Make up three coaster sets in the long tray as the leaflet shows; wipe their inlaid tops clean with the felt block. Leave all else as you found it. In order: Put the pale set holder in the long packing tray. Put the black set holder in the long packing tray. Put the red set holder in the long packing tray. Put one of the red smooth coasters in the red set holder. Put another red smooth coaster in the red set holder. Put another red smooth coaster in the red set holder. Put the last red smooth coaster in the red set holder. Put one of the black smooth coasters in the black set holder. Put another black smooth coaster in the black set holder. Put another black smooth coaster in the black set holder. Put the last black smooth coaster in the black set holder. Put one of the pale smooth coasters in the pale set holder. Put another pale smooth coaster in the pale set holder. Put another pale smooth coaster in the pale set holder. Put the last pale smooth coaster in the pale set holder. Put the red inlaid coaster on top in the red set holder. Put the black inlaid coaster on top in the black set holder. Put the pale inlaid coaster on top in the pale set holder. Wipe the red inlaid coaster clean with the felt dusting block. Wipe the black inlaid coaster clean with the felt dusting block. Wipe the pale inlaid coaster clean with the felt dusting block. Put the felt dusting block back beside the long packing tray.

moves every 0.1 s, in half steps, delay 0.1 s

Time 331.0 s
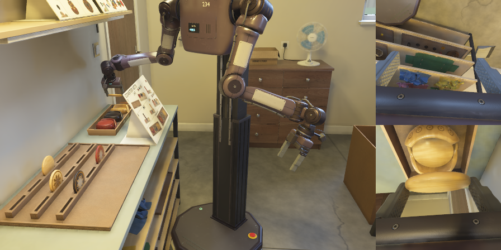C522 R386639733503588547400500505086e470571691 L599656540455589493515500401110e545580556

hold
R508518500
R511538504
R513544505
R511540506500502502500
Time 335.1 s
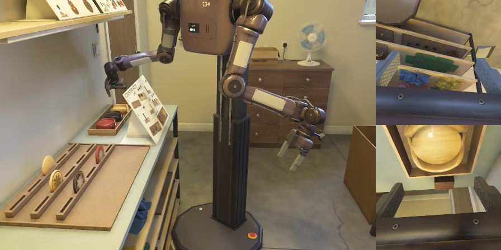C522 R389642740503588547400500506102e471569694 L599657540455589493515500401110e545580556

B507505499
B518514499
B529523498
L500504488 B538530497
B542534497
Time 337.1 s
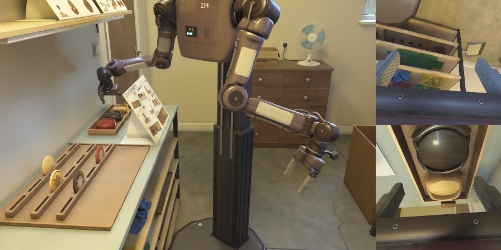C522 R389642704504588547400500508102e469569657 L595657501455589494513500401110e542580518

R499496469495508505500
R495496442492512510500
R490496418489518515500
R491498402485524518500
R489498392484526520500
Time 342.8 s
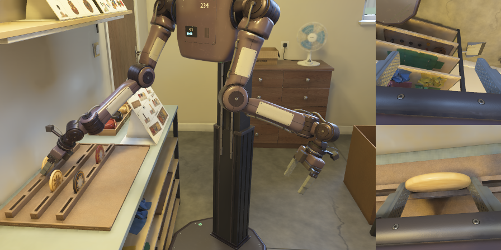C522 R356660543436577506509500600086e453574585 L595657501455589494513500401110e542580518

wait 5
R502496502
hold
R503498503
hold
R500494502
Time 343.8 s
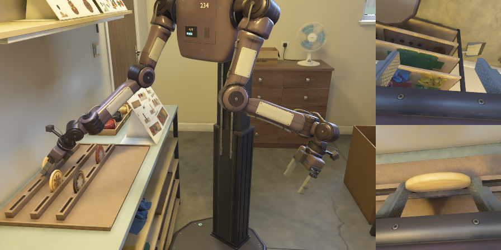C522 R356660543436577506509500600086e453574585 L595657501455589494513500401110e542580518

R500480502
R502460502
R503430503
R502406508500498500500
R506402527505494497500
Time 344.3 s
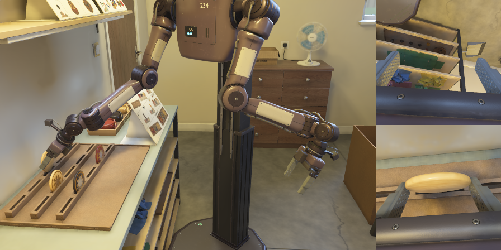C522 R356651543436577506509500600086e457577589 L595657501455589494513500401110e542580518

R512416553508488492500
R515450579513480485500
R518480601516474480500
R520496608516472480500
R522500608516472480500
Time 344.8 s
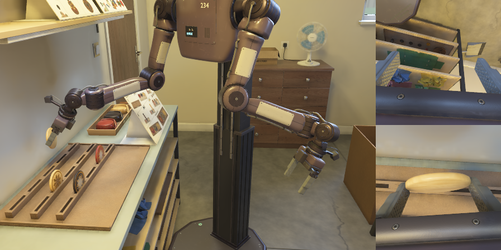C522 R360634559444583504494491599086e463583606 L595657501455589494513500401110e542580518

R523502607518472480500
R523502607518472480500
R523502606516474480500
R523502607516474480500
R523502607518472480500
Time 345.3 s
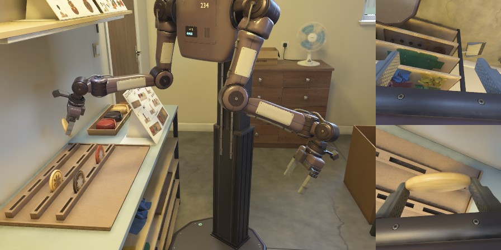C522 R365634589459591505465479591086e471584619 L595657501455589494513500401110e542580518

R522502610518472480500
R524504609516474480500
R523506607516474480500
R523506606516472480500
R522506608518472480500
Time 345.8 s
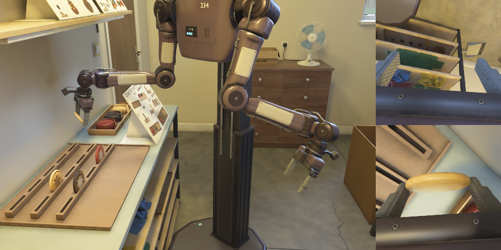C522 R371635619476596512438475574086e474584623 L595657501455589494513500401110e542580518

R522506610518472480500
R522506610519472482500
R524504609517474482500
R524504611516474480500
R522502610516472480500
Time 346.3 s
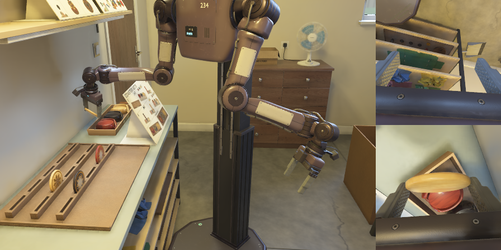C522 R377638649489597523416479550086e472582631 L595657501455589494513500401110e542580518

R522500608518472480500
R522500608519472482500
R524498609519472482500
R523498607516474480500
R520498600515476482500
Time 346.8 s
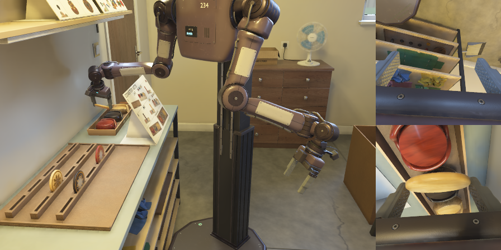C522 R382638679499593538403490522086e470576646 L595657501455589494513500401110e542580518

R515498577512480487500
R513496548508488492500
R509496521505494495500
hold
R502498500
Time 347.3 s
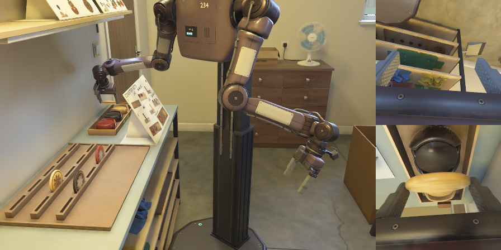C522 R385638697503588547400500507086e468571655 L595657501455589494513500401110e542580518

hold
B499499500
B493495500
B482487500
B470478501
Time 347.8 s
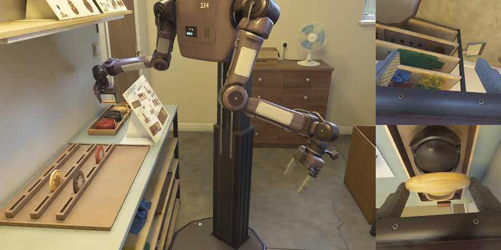C522 R385638698504588547400501506086e468570656 L595657502455589494513500401110e542580520

B460471501
B456468500
B457469500
B463473500
B472480501
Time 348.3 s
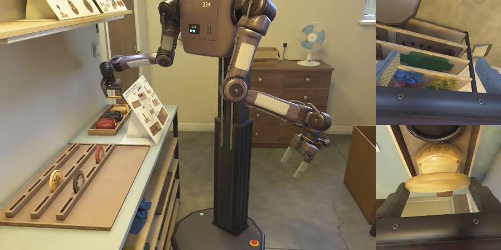C522 R388639725503589546400500506086e471570682 L599656529455589494513500401110e545580545

B485489501
hold
hold
hold
hold
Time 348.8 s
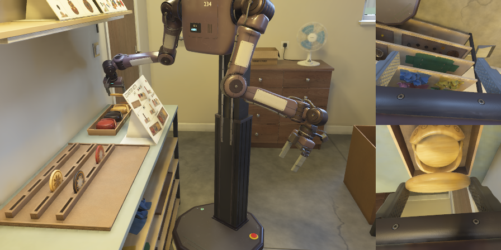C522 R389638733503588547400500506086e473571691 L600657538455589494513500401110e547580555

hold
hold
hold
hold
hold
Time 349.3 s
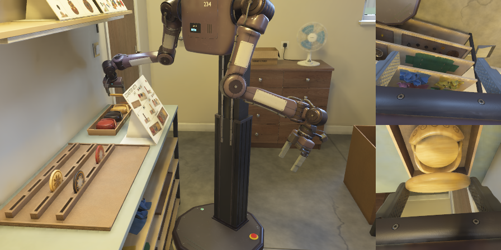C522 R389639734503588547400500506086e472570691 L600656538455589494513500401110e546580555

hold
R502518502
R503538503
R502544502
R502540500500500502500
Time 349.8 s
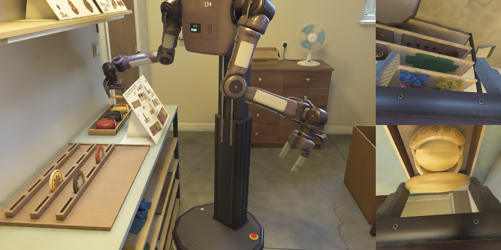C522 R389643733504588547400501506086e471570691 L600657538455589494513500401110e546580555

R502522500
R504506499
hold
hold
R503512514
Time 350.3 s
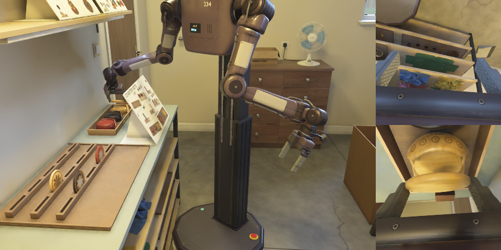C522 R389649733503588547400500506086e470569692 L600657538455589494513500401110e546580555

R502528528
R502542528
R503548522
R503536514
R503518505500500500510
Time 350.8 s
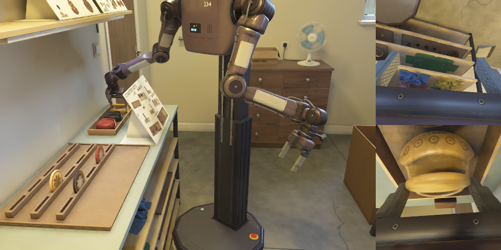C522 R389658739503588547400500506086e464568691 L600656538455589494513500401110e546580555

hold
R506504501
hold
hold
hold
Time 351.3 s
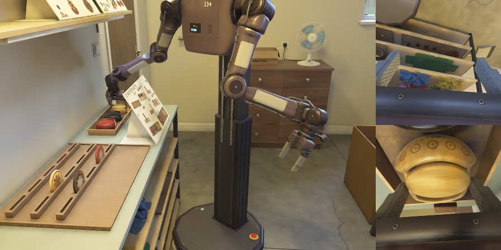C522 R389660740503588547400500506095e462567691 L600657538455589494513500401110e546580555

hold
hold
hold
hold
hold
R502498500
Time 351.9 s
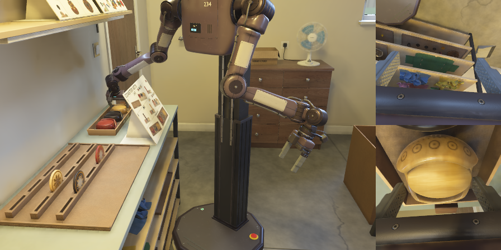C522 R389661740503588547400500507096e462567691 L600657538455589494513500401110e546580555

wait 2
R504498499
R504496499
R502478498
R502460489498502502505
R506458454493510508500
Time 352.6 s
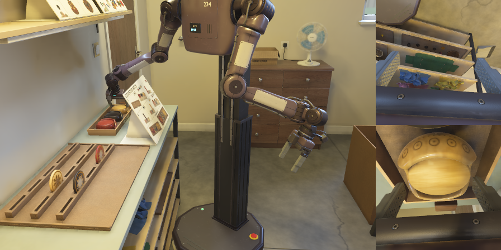C522 R389658739503588547400500507096e463567691 L600657538455589494513500401110e546580555

R512468414489520515500
R514478393485524517500
R513486387485526517500
R506490384485526517500
R498492386483524518500
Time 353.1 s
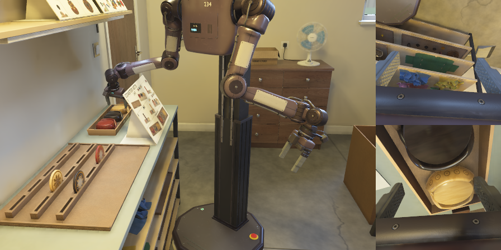C522 R392651714498593536404488527101e477576684 L600657538455589494513500401110e546580555

R490492388483524518500
R484492389485524517500
R476490390485524517500
R471488392485524516500
R465486393487522515500
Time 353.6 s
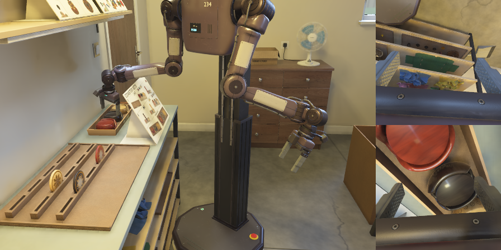C522 R387649683489597523416478550101e482582671 L600657538455589494513500401110e546580555

R463486393487522515500
R459486396487520517500
R460486398487520517500
R458484399487522515500
R454482399485520516500
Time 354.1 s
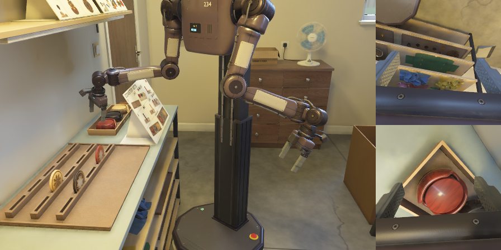C522 R376645654479597515432474569101e478584663 L600657538455589494513500401110e546580555

R454482399485520516500e465500460
R456484399487520515500e463498461
R458482399487520517500e461494463
R462482398487522517500
R468486397487522517500
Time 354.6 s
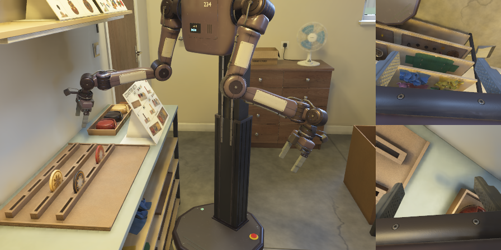C522 R364641625467594508452476584101e468583653 L600657538455589494513500401110e546580555

R475492395485522517500
R491498391483524518500
R507502392485524517500
R529502398485524517500
R548502408485524517500
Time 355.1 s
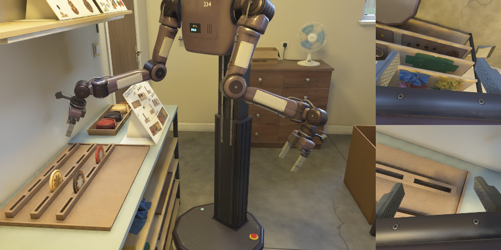C522 R361640595454588505476482595101e461581641 L600657538455589494513500401110e546580555

R569502420487520515500
R581502431489518515500
R592504443488516513500
R596502453490514510500
R600504462492514510500
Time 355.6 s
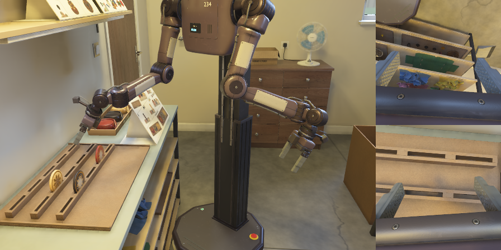C522 R382641575443582504496492600101e470582634 L600657538455589494513500401110e546580555

R601502466494512510500
R604504471493510508500
R601502474493510508500
R580502481495508505500
R555502488498506502500e516498490
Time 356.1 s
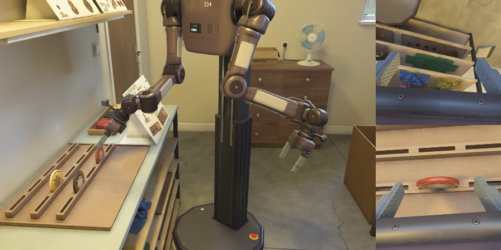C522 R410642566437577505507499600101e484584632 L600657538455589494513500401110e546580555

R526502496e499500496
R504500501
R498500502500500500500
hold
R500500502
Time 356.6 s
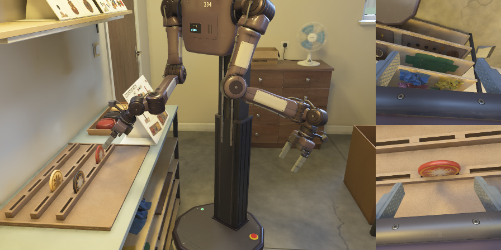C522 R415642565436577506509500600101e486584631 L600657538455589494513500401110e546580555

R495510503
R484524503
R471544506
R461562508
R461562508
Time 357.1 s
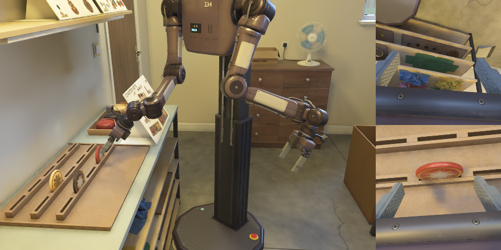C522 R410650566436576506509499600101e485583630 L600657538455589494513500401110e546580555

R466548505
R480530504
R491514504498500500460
R497506503498500500460
R497500503500500500460
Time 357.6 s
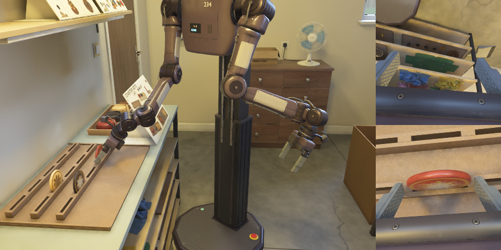C522 R404660566436576506509500600101e481582627 L600657538455589494513500401110e546580555

hold
R498500502500500500460
R500500502498500500490
R500500502500500500490
R500500502500500500490
hold
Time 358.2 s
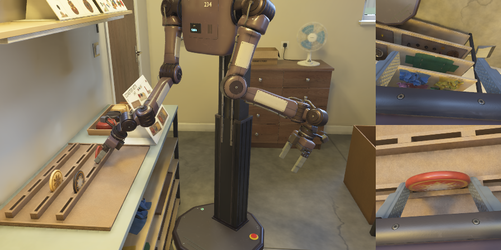C522 R404660566436576506509500600086e481582627 L600657538455589494513500401110e546580555

hold
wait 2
R501486504
R501466504
R498436502
R497412505
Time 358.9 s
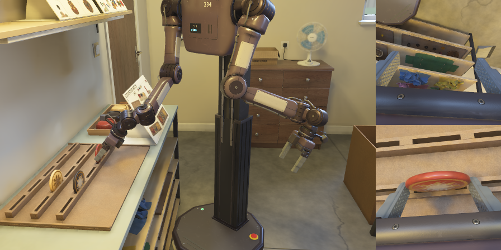C522 R404656566436576506509500600086e481583628 L600657538455589494513500401110e546580555

R490400510498502498500e484502514
R478404519495508495500e475500509
R451438539490518492500e471498506
R431474560485526487500
R432494572483528485500
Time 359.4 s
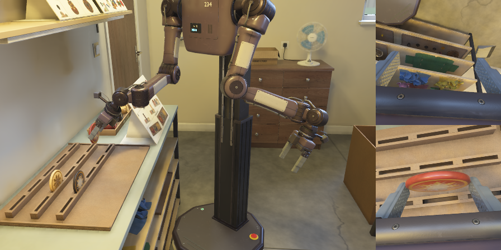C522 R398634571439579506516504599086e478583632 L600657538455589494513500401110e546580555

R447500577481528486500
R464500581481530486500
R479500582481530486500
R489500582483530485500
R497502582483530485500
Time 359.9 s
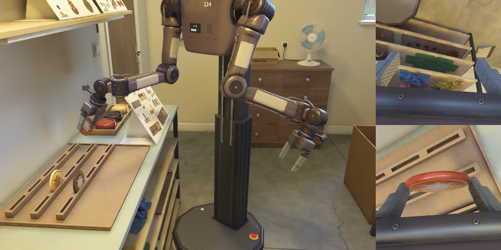C522 R385634591454588506544517588086e477584636 L600657538455589494513500401110e546580555

R502506584480528484500
R506508585480528484500
R510510586483530485500
R510514586483530485500
R510520584483530485500
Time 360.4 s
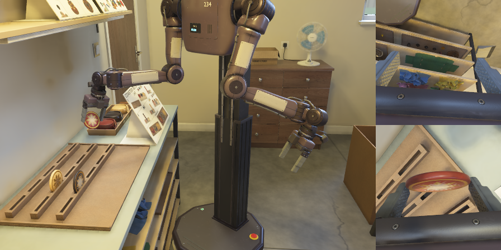C522 R385635614469595501569522569086e483585637 L600657538455589494513500401110e546580555

R510522584480530484500
R510522584480530484500
R510522586483530485500
R508520586483530485500
R506518585483530485500
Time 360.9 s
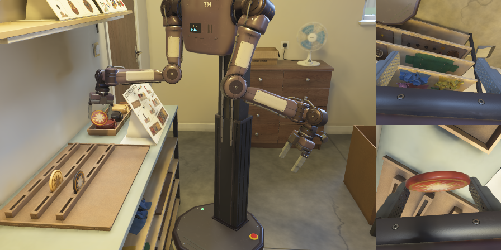C522 R387642637482598490588520542086e482583631 L600657538455589494513500401110e546580555

R504516583480528484500
R499516582480528484500
R495512581483530485500
R493510579483530485500
R492510577483528485500
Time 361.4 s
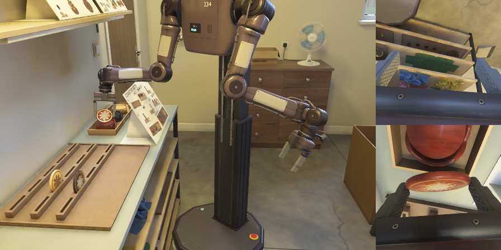C522 R387647660492597476599511512086e467582634 L600657538455589494513500401110e546580555

R492508569485524487500
R494504550490518490500
R496500529493512495500
R501498512498506498500
R503498503
